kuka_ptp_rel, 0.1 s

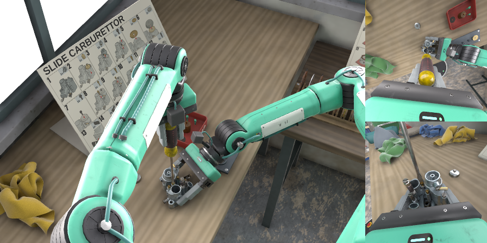R joints 65 52 -83 114 -91 24 -20, 561 -60 20, 29 84 -47, 94 -33 0, 75. L joints 119 7 -100 79 123 -93 46, 555 -56 252, -8 3 -100, -41 -91 0, 31. Torso joints 504. Base. Camera 139 433 1053, 40 -51 -76, -79 -61 -1

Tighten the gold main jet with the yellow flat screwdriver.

R: GRIP(65.2)
L: GRIP(0.0)
